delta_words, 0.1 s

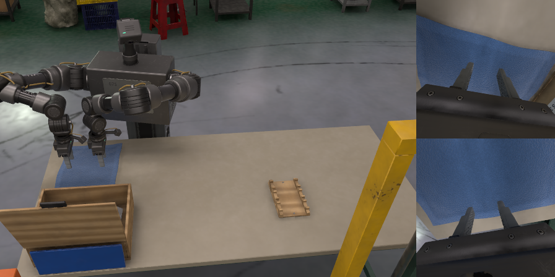R -586 1184 1293, 0 100 0, 10 0 -99, 49. L -446 1185 1307, 1 100 0, 10 0 -99, 50. Base. Camera 1259, 1 63 78, 100 -1 0

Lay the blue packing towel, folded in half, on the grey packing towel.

R left 1 down 26 tipaway 0 L left 1 down 26 tipaway 0 B500500500
